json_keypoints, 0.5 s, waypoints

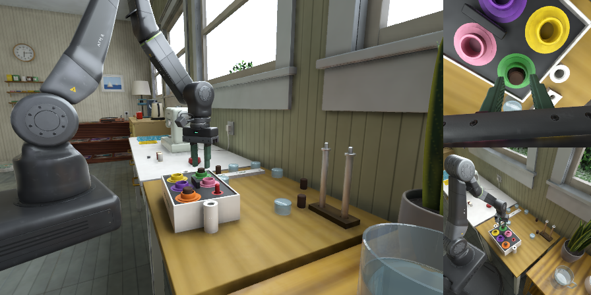R 441 -85 108, 0 0 -100, -33 94 0, 36. Base. Camera 13 -668 298, 65 73 -19, 74 -67 -1
{"arm": {"points": [441.3, -85.1, 228.1, 450.2, -111.6, 108.1, 431.6, -58.4, 108.2]}, "base": [0.0, 0.0, 0.000]}

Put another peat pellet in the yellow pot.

{"arm": {"points": [524.0, -27.3, 236.5, 534.3, -58.1, 116.4, 512.8, 3.6, 116.6]}, "base": [-0.1, 0.2, 0.000]}
